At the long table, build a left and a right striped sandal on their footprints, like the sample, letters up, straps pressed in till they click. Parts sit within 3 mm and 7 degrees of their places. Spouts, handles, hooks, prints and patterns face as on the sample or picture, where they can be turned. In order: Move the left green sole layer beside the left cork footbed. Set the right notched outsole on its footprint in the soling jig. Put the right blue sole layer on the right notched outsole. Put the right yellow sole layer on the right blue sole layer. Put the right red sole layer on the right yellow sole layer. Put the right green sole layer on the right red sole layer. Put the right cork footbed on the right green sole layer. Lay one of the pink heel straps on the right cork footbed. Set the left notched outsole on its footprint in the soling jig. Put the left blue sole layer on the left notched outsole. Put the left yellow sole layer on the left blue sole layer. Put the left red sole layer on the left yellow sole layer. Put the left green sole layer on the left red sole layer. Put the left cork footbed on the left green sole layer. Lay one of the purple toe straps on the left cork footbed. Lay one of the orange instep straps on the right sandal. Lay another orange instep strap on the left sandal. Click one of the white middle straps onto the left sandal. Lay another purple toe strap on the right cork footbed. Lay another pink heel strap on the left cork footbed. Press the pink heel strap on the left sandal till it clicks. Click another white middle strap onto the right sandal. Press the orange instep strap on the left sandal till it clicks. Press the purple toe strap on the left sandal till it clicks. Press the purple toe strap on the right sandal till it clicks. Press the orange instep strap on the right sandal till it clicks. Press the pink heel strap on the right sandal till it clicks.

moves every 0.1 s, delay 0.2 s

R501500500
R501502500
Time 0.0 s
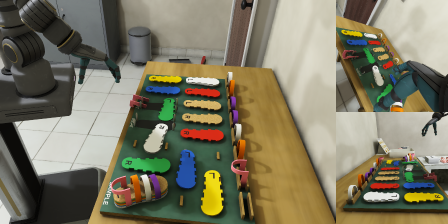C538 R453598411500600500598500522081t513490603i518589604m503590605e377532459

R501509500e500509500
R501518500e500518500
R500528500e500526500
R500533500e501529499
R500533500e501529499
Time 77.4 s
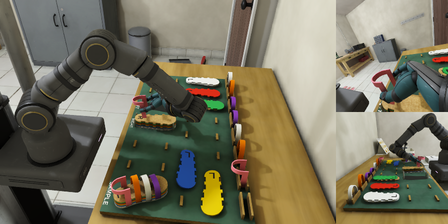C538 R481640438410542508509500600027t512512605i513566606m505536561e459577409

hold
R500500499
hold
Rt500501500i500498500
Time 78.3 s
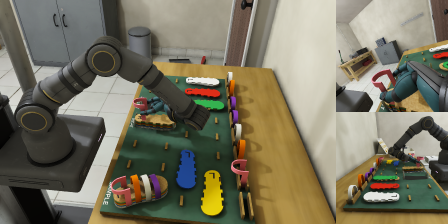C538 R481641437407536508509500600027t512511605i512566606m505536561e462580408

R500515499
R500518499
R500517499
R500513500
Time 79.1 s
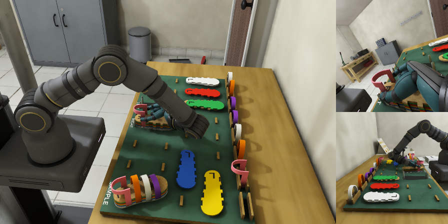C538 R481648437406533508509500600027t512511605i512566606m505536561e465584406

hold
hold
hold
R499499499
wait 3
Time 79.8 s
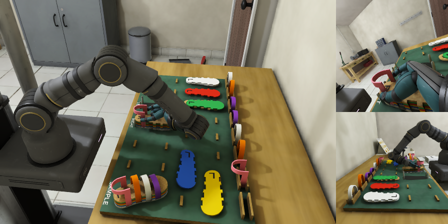C538 R481649437406533508509500600027t512511605i512566606m505536561e465584406

Ri500499500
Rt500501500
Rt500499500i500501500
Rt500498500
Rt500497500i500502500
Rt500497500i500503500
Rt500495500i500507500
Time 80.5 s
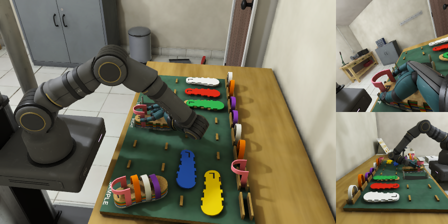C538 R481649437406533508509500600028t512510605i512566606m505536561e465584406

Rt500497500i500505500
Rm500500501
R500496500
R500491500
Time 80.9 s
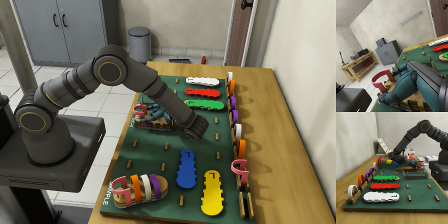C538 R481649437406533508509500600036t512506605i512572606m505536562e465584406

R500482500
R500475499
R500472499
R500474499
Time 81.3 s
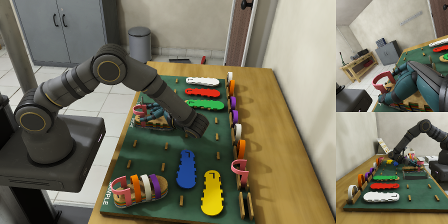C538 R481646437406533508509500600036t512506605i512573606m505536562e464583406

R500481499
hold
hold
hold
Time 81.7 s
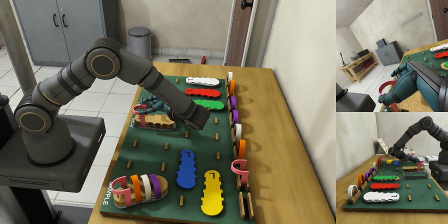C538 R481639437406534508509500600036t512506605i512573606m505536562e461579405

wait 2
Ri500501500
Rt500496500i500505500
Rt500490500i500511500
Rt501486499i501514498
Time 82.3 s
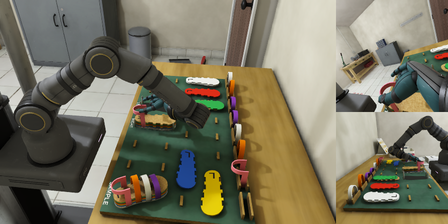C538 R481638437406533508509500600036t512506605i512573606m505536562e461578405

Rt501488498i501511498
hold
hold
hold
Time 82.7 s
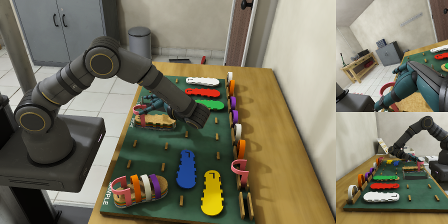C538 R481638437406533508509500600058t513491604i513587605m505536562e461578405

Rt500499500
B500502500
B502510500
B504523500
B507537500
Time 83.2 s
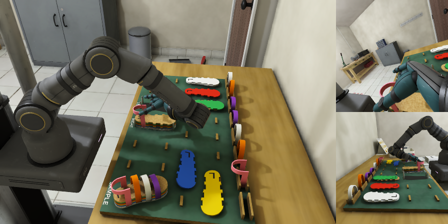C538 R481637438406534508509500600060t513489603i513588604m505536562e461578407

B509549500
B510557501
B511561501
B511562500
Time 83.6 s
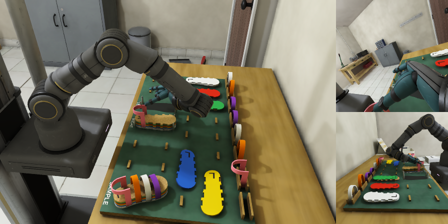C538 R486638457406533508509500600060t513489603i513588604m505536562e466578425

B511560500
B510554500
B508545500
B506533500
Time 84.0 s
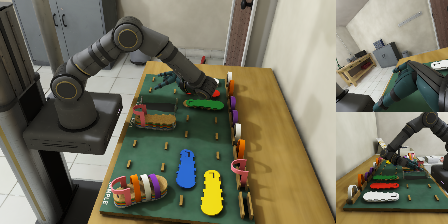C538 R492638479406533508509500600060t513489603i513588604m505536562e471578444

R499499498 B503520500
hold
hold
hold
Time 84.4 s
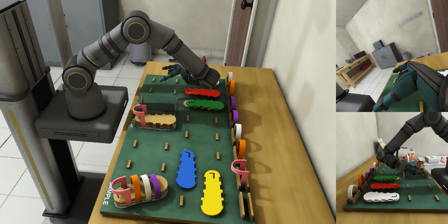C538 R495638491406533508509500600060t513489603i513588604m505536562e475578459

hold
hold
hold
R504500501500500497500t500502501i500498501
